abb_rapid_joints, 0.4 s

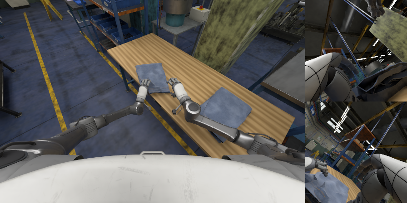R joints 14 44 -54 110 -57 -37 97, 581 -121 151, 70 26 -67, 63 23 74, 64, tips 12 11 134, 25 91 136, 6 91 136, -11 91 132. L joints 29 23 -63 61 -100 -51 147, 689 34 54, 88 -25 -41, -39 11 -91, 63, tips 12 -11 134, 25 -90 135, 6 -91 135, -11 -91 132. Torso joints 809. Base. Head 0 57. Camera 124 -1 694, 54 0 -84, 0 -100 0
T_ROB_R: MoveAbsJ [13.8,43.8,-53.8,110.4,-56.7,-36.5,97.4], vmax, fine, tool0;
T_ROB_R: g_MoveTo 63.5;
T_ROB_R: Set_thumb [12.0,10.9,134.4];
T_ROB_R: Set_index [24.8,90.8,135.6];
T_ROB_R: Set_middle [6.4,90.6,135.6];
T_ROB_R: Set_ring [-11.2,91.2,131.5];
T_ROB_L: MoveAbsJ [29.4,22.5,-63.4,60.8,-100.2,-51.3,147.3], vmax, fine, tool0;
T_ROB_L: g_MoveTo 63.2;
T_ROB_L: Set_thumb [12.2,-11.2,133.7];
T_ROB_L: Set_index [24.7,-90.3,135.0];
T_ROB_L: Set_middle [6.2,-91.1,135.0];
T_ROB_L: Set_ring [-11.5,-91.1,131.6];
Set_torso [808.8];
Set_base [0.0,0.0,0.0];
Set_head [0.0,57.3];

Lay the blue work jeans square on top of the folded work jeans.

T_ROB_R: Set_thumb [12.3,10.8,134.4];
T_ROB_R: Set_index [24.8,90.1,135.5];
T_ROB_R: Set_middle [6.4,89.9,135.7];
T_ROB_R: Set_ring [-11.2,91.7,130.8];
T_ROB_L: MoveAbsJ [30.4,20.7,-63.3,58.9,-100.1,-51.2,147.2], vmax, fine, tool0;
T_ROB_L: g_MoveTo 62.6;
T_ROB_L: Set_thumb [12.1,-12.1,133.6];
T_ROB_L: Set_index [24.7,-90.5,135.0];
T_ROB_L: Set_middle [6.2,-90.6,134.9];
T_ROB_L: Set_ring [-11.5,-91.3,131.7];
Set_base [0.0,-0.1,0.0];
Set_head [0.0,57.2];
